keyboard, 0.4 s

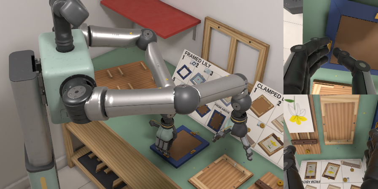R 365 1209 1230, 0 100 0, -67 0 74, 126, tips 0 -82 141, 23 80 144, 0 80 143, -23 79 144. L 106 1389 1402, 0 100 0, 66 0 75, 6, tips 0 13 145, 23 -11 147, 0 -11 147, -23 -11 147. Base. Camera 1443, 0 61 80, 100 1 0

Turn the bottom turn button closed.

L> a2 f2 s2 e6
